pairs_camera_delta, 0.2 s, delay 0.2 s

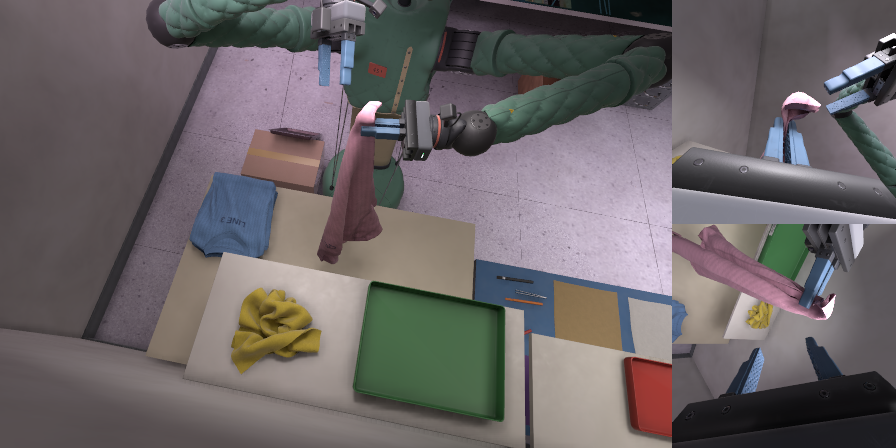R -3 -280 694, -5 95 30, 58 27 -77, 59. L 61 -188 703, -100 -5 -2, 4 -93 37, 5. Camera 1434, 4 -38 -93

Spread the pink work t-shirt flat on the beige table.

R: position x=-53 y=-10 z=+35 rotation rx=+3.6 ry=+13.6 rz=-5.3 | L: position x=+6 y=+2 z=+0 rotation rx=+0.1 ry=-0.3 rz=-1.0 grip=-5
